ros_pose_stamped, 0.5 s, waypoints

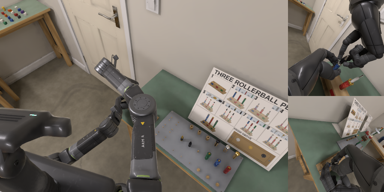R 566 7 102, 0 0 -100, 12 -99 0, 8, tips 14 31 125, 24 52 126, 6 56 126, -10 41 57, -22 41 52. L 563 8 59, 73 -61 -30, -64 -77 1, 15, tips 15 -31 124, 23 -60 125, 6 -62 125, -10 -43 56, -22 -42 51. Base. Camera 17 -259 868, 57 21 -79, 29 -96 -5
right_pose: {position: {x: 0.5656, y: 0.0065, z: 0.1023}, orientation: {x: 0.998, y: 0.058, z: 0.001, w: 0.001}}
right_gripper: {position: 0.0084}
right_thumb: {thumb_x: 0.0137, thumb_y: 0.0308, thumb_z: 0.1246}
right_index: {index_x: 0.0240, index_y: 0.0520, index_z: 0.1261}
right_middle: {middle_x: 0.0061, middle_y: 0.0565, middle_z: 0.1256}
right_ring: {ring_x: -0.0099, ring_y: 0.0409, ring_z: 0.0571}
right_little: {little_x: -0.0222, little_y: 0.0411, little_z: 0.0518}
left_pose: {position: {x: 0.5626, y: 0.0078, z: 0.0588}, orientation: {x: 0.760, y: -0.274, z: 0.553, w: 0.203}}
left_gripper: {position: 0.0145}
left_thumb: {thumb_x: 0.0151, thumb_y: -0.0315, thumb_z: 0.1241}
left_index: {index_x: 0.0233, index_y: -0.0604, index_z: 0.1251}
left_middle: {middle_x: 0.0063, middle_y: -0.0616, middle_z: 0.1251}
left_ring: {ring_x: -0.0100, ring_y: -0.0429, ring_z: 0.0558}
left_little: {little_x: -0.0220, little_y: -0.0422, little_z: 0.0508}
base: {forward: 0.0000, left: 0.0000, turn_left: 0.000}

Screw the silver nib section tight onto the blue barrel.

right_pose: {position: {x: 0.5659, y: 0.0061, z: 0.1022}, orientation: {x: 0.860, y: 0.510, z: -0.001, w: 0.001}}
right_gripper: {position: 0.0233}
right_thumb: {thumb_x: 0.0153, thumb_y: 0.0284, thumb_z: 0.1246}
right_index: {index_x: 0.0234, index_y: 0.0672, index_z: 0.1249}
right_middle: {middle_x: 0.0061, middle_y: 0.0655, middle_z: 0.1256}
right_ring: {ring_x: -0.0098, ring_y: 0.0398, ring_z: 0.0652}
right_little: {little_x: -0.0209, little_y: 0.0380, little_z: 0.0569}
left_pose: {position: {x: 0.5620, y: 0.0076, z: 0.0578}, orientation: {x: 0.760, y: -0.273, z: 0.554, w: 0.203}}
left_gripper: {position: 0.0211}
left_thumb: {thumb_x: 0.0150, thumb_y: -0.0283, thumb_z: 0.1240}
left_index: {index_x: 0.0233, index_y: -0.0645, index_z: 0.1252}
left_middle: {middle_x: 0.0063, middle_y: -0.0652, middle_z: 0.1251}
left_ring: {ring_x: -0.0100, ring_y: -0.0419, ring_z: 0.0598}
left_little: {little_x: -0.0220, little_y: -0.0412, little_z: 0.0538}
base: {forward: -0.0001, left: -0.0001, turn_left: 0.000}
